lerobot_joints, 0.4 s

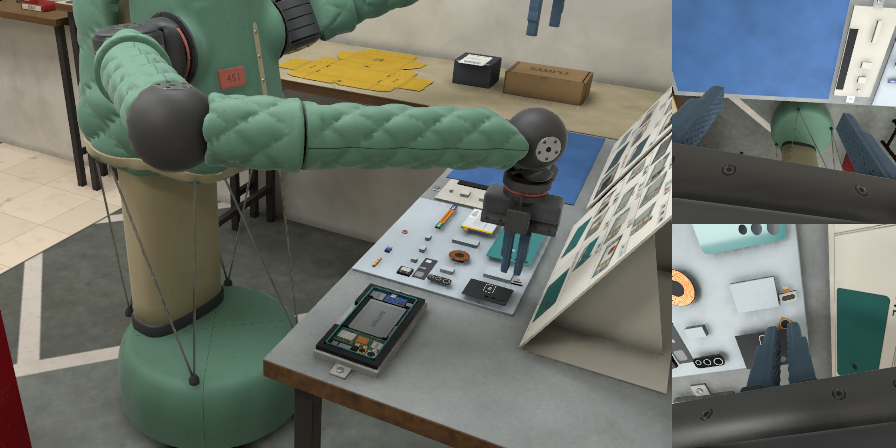R joints 97 36 -98 86 -84 87 -54, 889 -182 52, 0 0 -100, 97 23 0, 9. L joints 119 57 -95 107 -69 104 -128, 694 316 317, 0 0 -100, 0 -100 0, 110. Torso joints 490. Camera 1211 -1103 600, -52 72 -46, 80 60 3
{"right_j1.pos": 97.1, "right_j2.pos": 36.4, "right_j3.pos": -97.7, "right_j4.pos": 85.9, "right_j5.pos": -84.4, "right_j6.pos": 86.8, "right_j7.pos": -54.3, "right_grip.pos": 8, "left_j1.pos": 119.1, "left_j2.pos": 56.5, "left_j3.pos": -94.6, "left_j4.pos": 106.6, "left_j5.pos": -69.1, "left_j6.pos": 103.9, "left_j7.pos": -128.0, "left_grip.pos": 100, "t1.pos": 490.0}

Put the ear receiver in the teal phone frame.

{"right_j1.pos": 96.7, "right_j2.pos": 34.3, "right_j3.pos": -98.0, "right_j4.pos": 84.4, "right_j5.pos": -84.7, "right_j6.pos": 85.9, "right_j7.pos": -55.2, "right_grip.pos": 0, "left_j1.pos": 119.2, "left_j2.pos": 56.5, "left_j3.pos": -94.6, "left_j4.pos": 106.7, "left_j5.pos": -69.0, "left_j6.pos": 103.9, "left_j7.pos": -127.9, "left_grip.pos": 100, "t1.pos": 489.6}
